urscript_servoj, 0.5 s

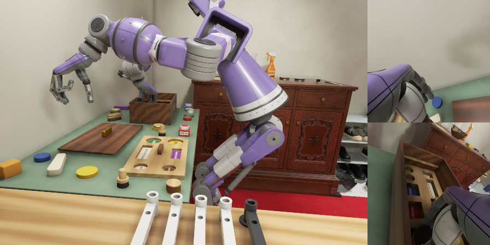R joints 119 -1 -108 86 105 -103 -150, 394 20 814, 4 1 -100, -54 -84 -4, 36, tips 11 0 124, 21 51 124, 5 52 122, -10 40 66. L joints 56 76 -14 105 57 -75 40, 517 454 933, 0 0 -100, -93 -36 0, 53, tips 15 5 124, 21 -62 126, 4 -63 125, -10 -41 66. Torso joints 361. Base. Camera 123 1139 1072, 8 -96 -27, -100 -9 4
servoj([2.0777, -0.0198, -1.8883, 1.4995, 1.8337, -1.7976, -2.6140]) # right
rq_move(159) # right
set_thumb([0.011, 0.000, 0.124]) # right
set_index([0.021, 0.051, 0.124]) # right
set_middle([0.005, 0.052, 0.122]) # right
set_ring([-0.010, 0.040, 0.066]) # right
servoj([0.9786, 1.3294, -0.2463, 1.8383, 0.9973, -1.3084, 0.6984]) # left
rq_move(115) # left
set_thumb([0.015, 0.005, 0.124]) # left
set_index([0.021, -0.062, 0.126]) # left
set_middle([0.004, -0.063, 0.125]) # left
set_ring([-0.010, -0.041, 0.066]) # left
set_torso([0.361])
set_base([0.000, 0.000, 0.0000])

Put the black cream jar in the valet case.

servoj([2.0635, 0.0065, -1.8697, 1.4532, 1.9307, -1.7466, -2.4165]) # right
rq_move(200) # right
set_thumb([0.013, 0.020, 0.125]) # right
set_index([0.020, 0.043, 0.120]) # right
set_middle([0.005, 0.043, 0.118]) # right
set_ring([-0.010, 0.040, 0.067]) # right
servoj([0.9890, 1.3306, -0.2433, 1.8393, 1.0021, -1.3171, 0.6955]) # left
set_thumb([0.015, 0.006, 0.124]) # left
set_torso([0.358])
set_base([0.000, 0.000, 0.0001])
